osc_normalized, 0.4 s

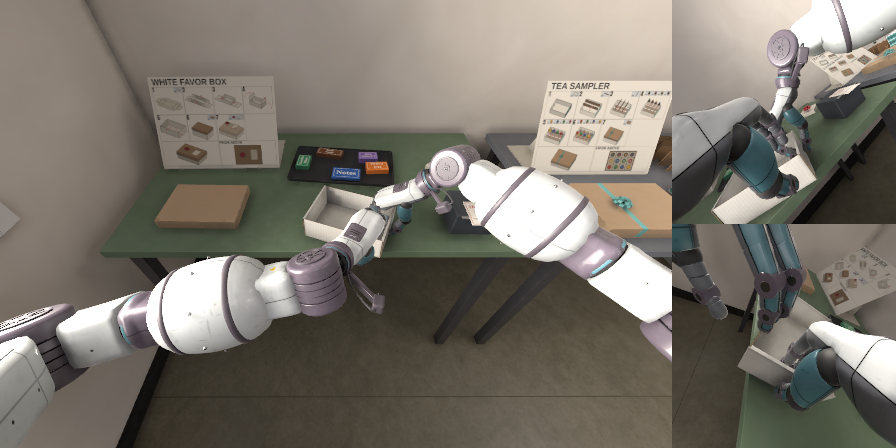R 733 -145 813, -1 -3 -100, 38 92 -3, 6, tips 22 46 151, 31 71 153, 6 72 153. L 635 -85 879, 48 -23 -85, -76 38 -53, 56, tips 21 -20 153, 30 -96 155, 6 -96 155. Base. Head 0 47. Camera 218 0 1384, 68 0 -73, 0 -100 0

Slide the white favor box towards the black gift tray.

[-0.002, -0.001, 0.006, 0.013, 0.000, -0.014, 0.32, -0.007, -0.115, 0.011, -0.009, 0.111, 0.010, 0.000, 0.102, 0.010, 0.053, 0.133, 0.036, 0.062, 0.141, -0.001, 0.46, 0.000, -0.062, 0.000, 0.000, 0.069, 0.000, 0.000, 0.056, 0.000, 0.000, 0.000, 0.000, 0.000, 0.000]
